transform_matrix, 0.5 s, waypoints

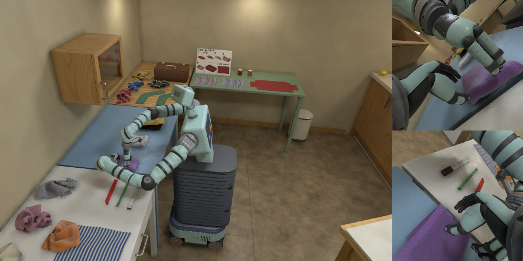R 465 229 67, 1 -27 -96, -1 96 -27, 42, tips 12 12 105, 18 67 105, 4 67 105. L 543 235 67, 1 -43 -90, -2 90 -43, 42, tips 13 -12 105, 18 -67 105, 4 -67 105. Base. Camera -58 1586 1227, 6 -84 -54, -99 -11 5
right matrix: -1.000 -0.012 0.009 0.465 -0.014 0.963 -0.269 0.229 -0.006 -0.269 -0.963 0.067; gripper: 0.042; thumb: 0.012 0.012 0.105; index: 0.018 0.067 0.105; middle: 0.004 0.067 0.105
left matrix: -1.000 -0.018 0.006 0.543 -0.019 0.904 -0.427 0.235 0.003 -0.427 -0.904 0.067; gripper: 0.042; thumb: 0.013 -0.012 0.105; index: 0.018 -0.067 0.105; middle: 0.004 -0.067 0.105
base: 0.000 0.000 0.000

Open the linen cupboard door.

right matrix: -0.948 0.319 0.006 0.460 0.319 0.948 -0.002 0.144 -0.006 0.000 -1.000 0.144; thumb: 0.012 0.011 0.105; index: 0.018 0.066 0.105
left matrix: -0.977 -0.211 0.034 0.554 -0.213 0.958 -0.193 0.238 0.008 -0.196 -0.981 0.152; middle: 0.003 -0.067 0.105
